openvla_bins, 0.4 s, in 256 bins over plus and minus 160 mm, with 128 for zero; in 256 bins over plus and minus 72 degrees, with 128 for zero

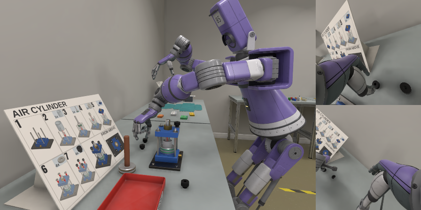R 36 -161 1094, -1 99 16, -100 -1 2, 96, tips 15 -12 123, 21 106 124, 4 106 125, -13 107 122. L -75 150 891, -1 99 15, 88 -7 47, 20, tips 15 -23 124, 15 -72 125, 6 -43 74, -10 -40 66. Base. Camera 350, 0 -99 -16

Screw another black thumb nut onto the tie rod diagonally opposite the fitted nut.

128 128 128 128 128 128 255 128 128 128 128 128 128 128 128 128 128 128 128 128 158 133 128 128 128 51 128 128 128 128 128 128 128 128 128 128 128 128 128 128 128
